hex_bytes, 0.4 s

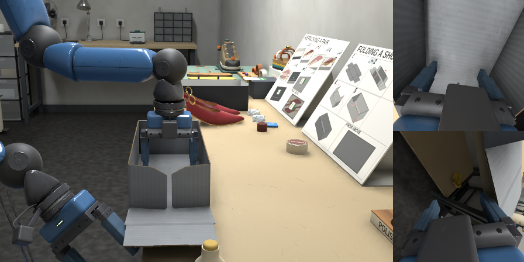R -134 414 652, 69 71 -14, 69 -71 -14, 93. L -54 344 928, 0 100 0, -100 0 -7, 94. Camera 1158, 0 27 96, 100 -2 0

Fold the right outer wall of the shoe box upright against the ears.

86B9086A57F58A77580128007FF800800800800000
